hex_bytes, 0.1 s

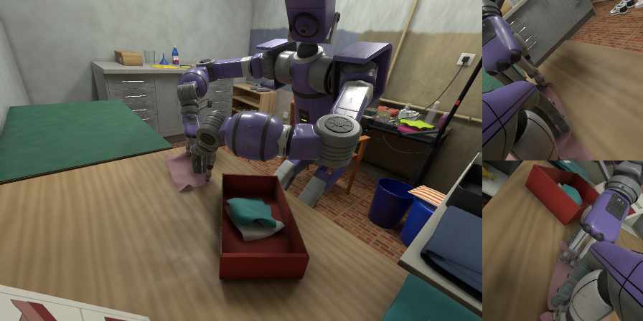R -139 372 752, -3 100 -1, 33 0 -95, 0, tips 12 36 124, 21 49 125, 3 49 125, -13 47 122. L -88 390 636, -3 100 -1, 39 1 -92, 35, tips 15 -21 124, 21 -71 125, 3 -71 125, -13 -72 122. Base. Camera 406, 4 46 89, 100 -8 0

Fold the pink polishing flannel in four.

800800800800800800FFF800800800800800800800800800800800800800800800800800800A337FF7F480080D80F7FC80680D800800815803800800800
